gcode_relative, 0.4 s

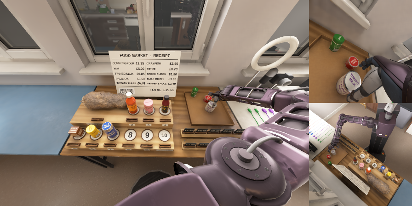R 330 -610 98, 0 0 -100, 59 -81 0, 74, tips 13 -4 105, 20 82 105, 6 82 105, -8 34 56, -18 33 50. Base. Head -28 51. Camera 117 -40 637, 56 -29 -77, -47 -88 0

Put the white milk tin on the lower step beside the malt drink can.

G91 G1 X1.1 Y0.8 Z-23.6 A0.0 B0.0 C0.0 S55.1
M100 (thumb) -0.1 12.0 0.0
M100 (index) 0.1 -12.5 0.1
M100 (middle) 0.0 -12.2 0.0
